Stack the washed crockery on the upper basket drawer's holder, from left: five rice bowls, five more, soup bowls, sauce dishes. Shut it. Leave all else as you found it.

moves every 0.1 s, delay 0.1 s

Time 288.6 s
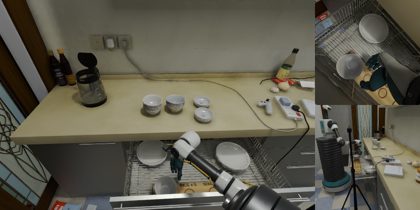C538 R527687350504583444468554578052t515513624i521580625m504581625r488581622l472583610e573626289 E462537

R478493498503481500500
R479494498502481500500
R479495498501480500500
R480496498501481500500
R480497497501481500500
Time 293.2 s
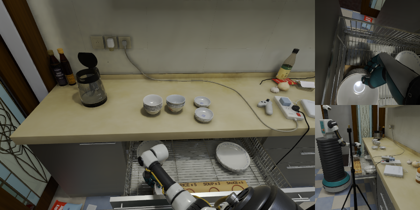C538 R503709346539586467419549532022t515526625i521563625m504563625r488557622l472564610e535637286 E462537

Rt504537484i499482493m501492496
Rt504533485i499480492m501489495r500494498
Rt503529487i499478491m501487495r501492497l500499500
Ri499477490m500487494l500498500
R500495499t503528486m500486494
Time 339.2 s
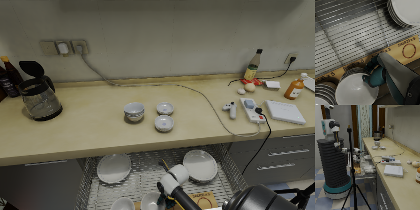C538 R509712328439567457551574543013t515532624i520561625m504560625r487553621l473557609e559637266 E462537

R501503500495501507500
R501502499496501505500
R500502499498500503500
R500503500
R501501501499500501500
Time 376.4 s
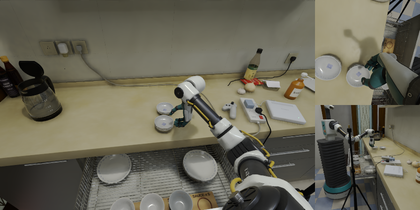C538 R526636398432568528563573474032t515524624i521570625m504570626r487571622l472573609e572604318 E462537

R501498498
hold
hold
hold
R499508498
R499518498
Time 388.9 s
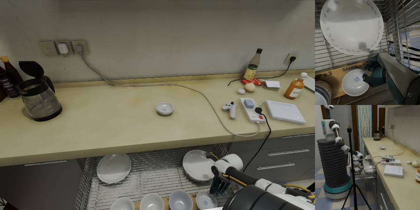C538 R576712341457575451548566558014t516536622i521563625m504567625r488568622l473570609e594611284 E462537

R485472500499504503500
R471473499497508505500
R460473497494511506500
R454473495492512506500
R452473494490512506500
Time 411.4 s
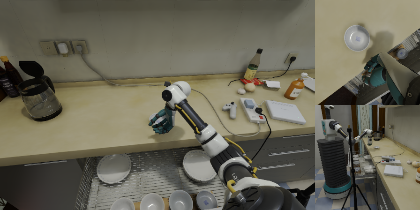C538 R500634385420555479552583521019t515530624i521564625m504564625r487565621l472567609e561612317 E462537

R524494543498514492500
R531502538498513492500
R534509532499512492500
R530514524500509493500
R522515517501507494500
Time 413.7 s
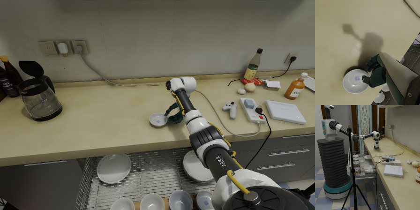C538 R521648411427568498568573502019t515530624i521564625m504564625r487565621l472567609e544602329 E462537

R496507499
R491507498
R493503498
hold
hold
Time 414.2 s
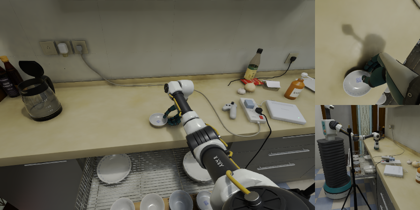C538 R519651412427568498568573502019t515530624i521564625m504564625r487565621l472567609e541602330 E462537

R499498498t500505500i500496500m500496500r500496500l500495500
hold
Rt500505500i500496500m500496500r500496500l500495500
R500498498t500505500i500496500m500495500r500496500l500495500
Rt500505500i500496500r500496500l500495500
Rt499505500i500496500m500495500r500496500l500495500
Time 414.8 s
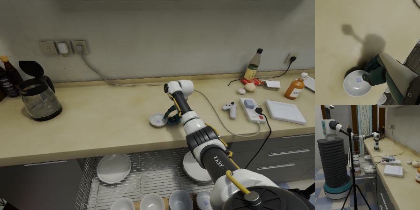C538 R518651412427568498568573502009t516535625i521560625m504559625r487560621l472561609e541603329 E462537

Rt499505500i500496500m500495500r500495500l500495500
Rt500505500i500496500m500499500r500495500l500495500
Rt500500499i500495500m500500499r500495500
Rt501508497i500497499m500497498r500496500l500497500
Rt502520492i499491496m501493497
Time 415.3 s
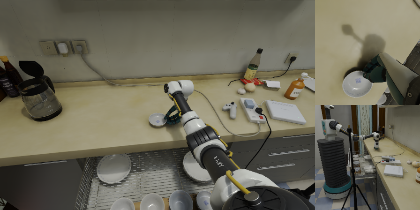C538 R518651412427568498568573502001t515539625i521555626m504556626r487552621l472553609e541603329 E462537

Rt503525490i499490495m501493498
Ri499489495
Rt502520492i499488495m500493497
Ri499487494m500492496
R500497498
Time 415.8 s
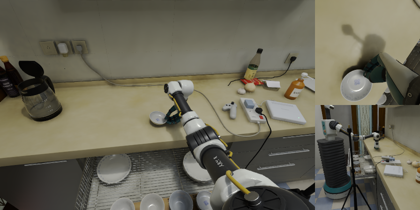C538 R518651412427568498568573502000t515543624i521556626m504555626r487550621l472551609e541603329 E462537

R500493498
R500487498
R500480498
R500476498
R500481498t502522490i498486494m501492496
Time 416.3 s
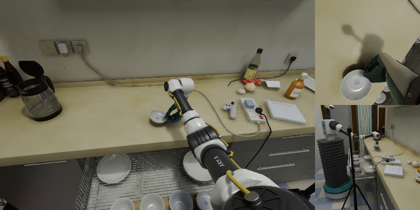C538 R518647412427568498568573502000t515543624i522556625m504555625r487550621l472551609e542602330 E462537

Rt502525488i498484494m501491496
Rt503527486i499483493m500490495
Ri500482492m500490495
R499496498501499500500
R498487493502494500500i496483492
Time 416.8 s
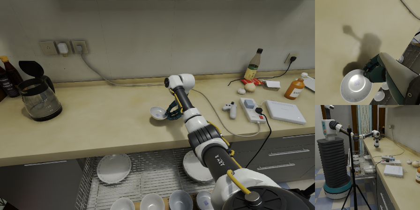C538 R518643412427568498568573502000t516544624i524555625m504555625r487550621l472551609e543601330 E462537

R496478488503489499500r501496498
R496476484505485498500
R497480480506483498500
R498486477506482497500
R500491476506482497500
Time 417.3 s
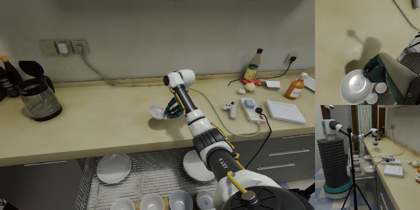C538 R517635406430571488568570521000t515544624i522555625m504555625r488548621l472551609e548604327 E462537

R501495475505482497500
R501499473505482497500
R501503471505481497500i497482492m501489494r500499500
R502506469504481497500
R503510467503481497500
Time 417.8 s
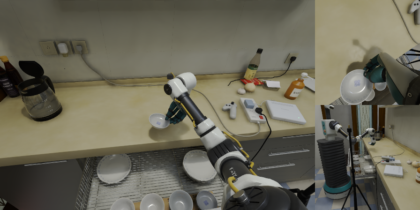C538 R518634392441577475561563549000t515544624i520556625m504554625r488548621l472551609e560609320 E462537

R503514466503481498500m500491496r500499500
R504519462502481499500
R505523460500481499500
R507528458498482499500t505526487r500501500
R508530459497483500500
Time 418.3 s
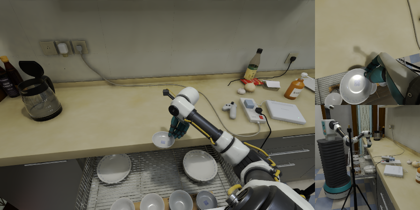C538 R520645371457580459541558571000t513543624i516556625m503553625r488547621l472551609e581608308 E462537

R512533460497485501500
R515534462496487502500i503481491r500499500
R519535466496490502500
R523536471496492502500
R528537476497494501500i501482492m501491495r500501500
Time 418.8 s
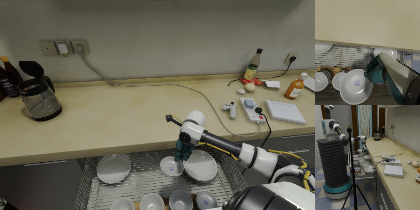C538 R528662353466577446523562575000t514543624i519556625m503553625r488547621l472551609e595600301 E462537

R533536483498496500500
R539534490500497499500
R542532495502498498500t502526487i495485493r501497498
R543529499503498497500
R545527501503499496500
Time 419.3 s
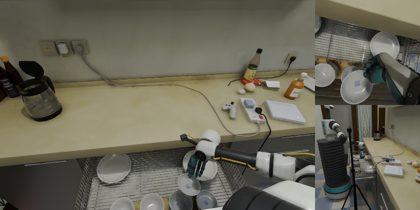C538 R546681345471576442517564575000t515543624i524554625m503554625r487549621l472551609e602592296 E462537

R545524503504499495500
R545523504504498494500t504526487i500483492r500499500
R536520503503498494500
R526516503503499495500
R515510502
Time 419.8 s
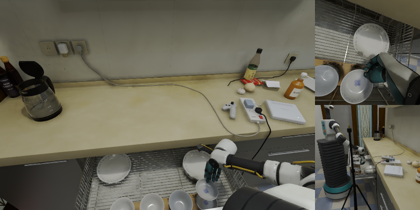C538 R570696347480582446520557579000t515543624i523554625m503554625r488548621l472551609e602597290 E462537

R507504501501500498500
hold
hold
hold
Rt504527487i496484493r501497499
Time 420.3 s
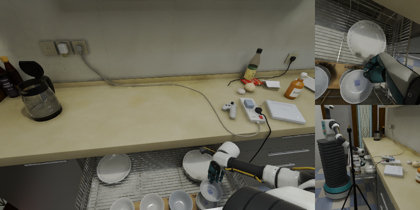C538 R574698348482583447521556580000t515543624i523554625m503554625r488548621l472551609e602598289 E462537

R499498500
R498498501
Ri501482492r500501500
hold
hold
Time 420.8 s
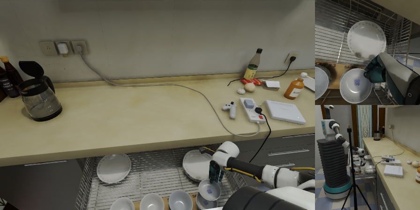C538 R573698348482583447521556580000t514543624i516556625m503552624r489545620l472551609e602599289 E462537

R498506496502499502500
R497514491503499505500
R497518488504499506500t505526487i504481491m501493496
R497517489504499506500
R497515490504499505500
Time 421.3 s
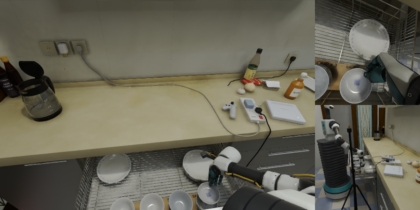C538 R573703345478584450517554583000t514543624i516556625m503552624r488547620l472551609e601602285 E462537

R497513492503500505500
R498510494502500504500
R498506496502500503500
Rt504526488m501493497
hold
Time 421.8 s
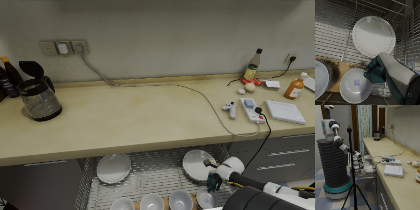C538 R571710342471584454512551585000t514543624i517555625m503552624r488547620l472551609e599606281 E462537

R499498500
hold
Rt502520491i503484493m501495497
Rt501507497i501495498m500498499
Rt500499500i499501500m500501500r500501500l500501500
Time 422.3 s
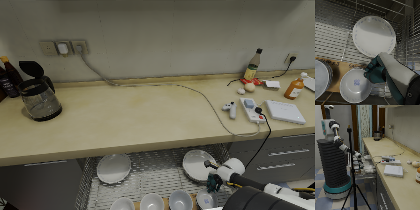C538 R571710342471584455512550586000t514542624i517555625m503552624r488547620l472551609e599607280 E462537

Rt500497500i498504500m500503500r500503500l500504500
Rt500496500i499505500m500505500r500506500l499505500
Rt501481499i500517500m500514500r500521501l500516500
Rt501482500i502520500m500519500l500518500
Rt501487500i502515500m501515500r500513501
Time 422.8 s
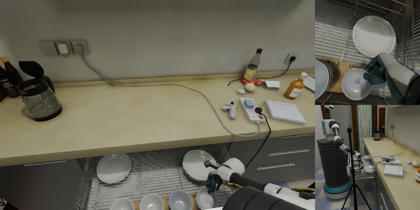C538 R571710342471584455512550586020t514530624i517567625m503563625r488560621l472562610e599607280 E462537

Ri504501500m501506500r499507501l501508500
Ri503495500m501499500
hold
hold
hold
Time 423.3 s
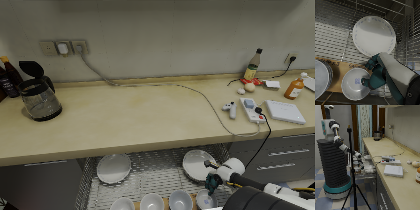C538 R571710342471584455512550586035t515522624i521572625m504572625r487571622l473574610e600607280 E462537

Rm500500501
R499499500
R499499501
R500499502
R500498502
R500498502
R499498502
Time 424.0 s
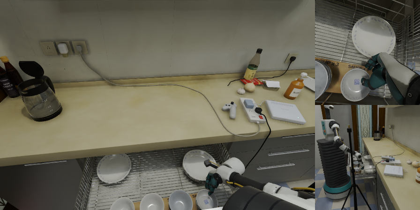C538 R572710342471584455512550585035t515522624i521572625m504572625r487571622l473574610e599607281 E462537

hold
hold
hold
R499493501m500501500r500502500l500501500
R500488502
R500482502
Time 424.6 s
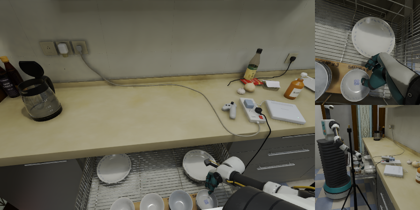C538 R572709343471584455512550586035t515522624i521572625m504572625r487572622l473574610e599606281 E462537

R500479501
R499475501
R499475500
R498483499
hold
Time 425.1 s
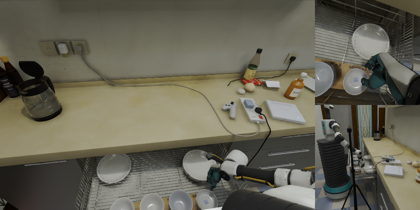C538 R572698344471584455512550586035t515522624i521572625m504573626r487573622l473575610e607589289 E462537

hold
R499498500
R499497500500499500500t500505500i500497500m500495500r500494500l499497500
R494491500501495499500
R488485500501490499500i500497501m500495500r500494500l500496500
R483484499500485499500t500504500i500497500m500495499r500494500l500495500
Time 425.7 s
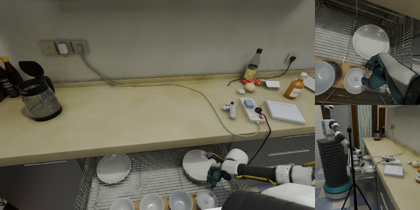C538 R571697344473585454510550586029t515525624i521570625m504569626r487569622l472573610e607588290 E462537

R480486497500483499500t500504500i500496500m500495500r500494500l500495500
R479488497500482499500i500494500m500495500r500494500l500495500
R480489497500482499500t500504500m500496500r500494500l500494500
R480489497500483500500t500504500i500495500m500495500r500494500l500494500
R481489496501483500500i500494500m500495500r500494500l500494500
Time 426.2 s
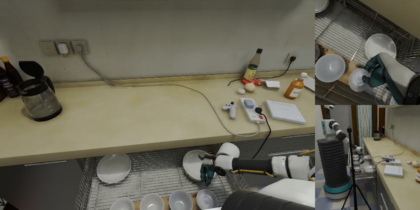C538 R563691343489585449485549586017t515530624i521563626m504562625r487560622l472565610e606584295 E462537

R482488497501482500500t500504500i500495500m500495500r500494499l500494500
R482488498501482500500t500504500i500494500m500495500r500495499l500494500
R483488498501483500500t500504500i500494500m500495500l500494500
R484488498501483500500t500504500i500494500m500495500r500498500l500495499
R485488498501483500500t500504500i500495500m500496500
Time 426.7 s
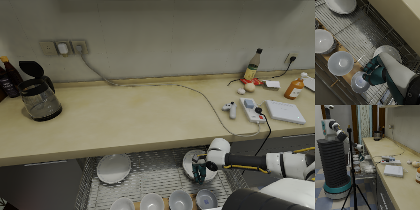C538 R554686341505586449459548578003t515536624i521555626m504554626r487552621l472556610e605585296 E462537

R486488498501484500500t500505500l500499500
R491492498501490500500t500505500
R496496499t501508498i499495498m500498499
Rt501514495i499491497m500496498
Rt501507497i500495498m500498499
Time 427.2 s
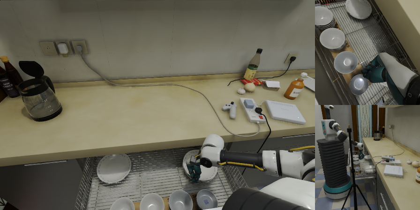C538 R550682341515587453443547568000t515542625i521551626m504550625r487551621l472553610e604586297 E462537

Rt500502499i500497499m500499500
Rt501501499 B499500502
Ri500499500 B496499508
Rt501504499 B492497518
Ri500499499 B488496528
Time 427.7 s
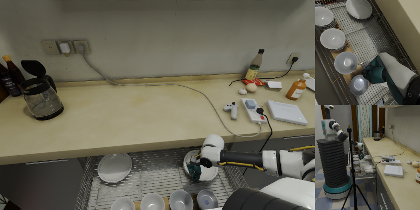C538 R550682341515587453444547568000t515540624i521551626m504549625r487551621l472553610e605586297 E462537

Rt500504499 B484495538
B480493547
R499498499 B476492556
B472491564
B470489570
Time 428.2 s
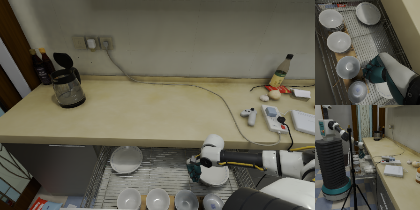C538 R550682341515587453444547568000t515541624i521551625m504549625r487551621l472553610e605586297 E462537

B468488574
Rt501504499i499497499 B467488578
B465487582
B465487583
Ri500496499 B465487583
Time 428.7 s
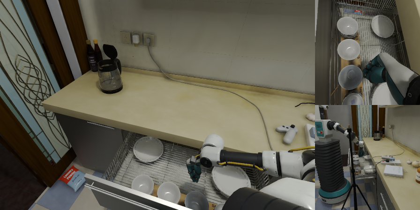C538 R550682341515587453444547568000t515542624i521552626m504550625r487551621l472553610e605586296 E462537

B465487582
B466487579
B468488576
B470489572
Rt500503499i500497499 B473490564
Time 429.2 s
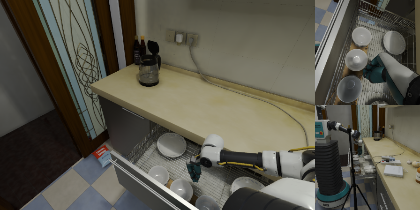C538 R550682341515587453444547568000t515541624i521551626m504550625r487551621l472553610e604586296 E462537

B476492557
B479493549
B483494540
Rt501504499i499497499 B487496530
B491497521
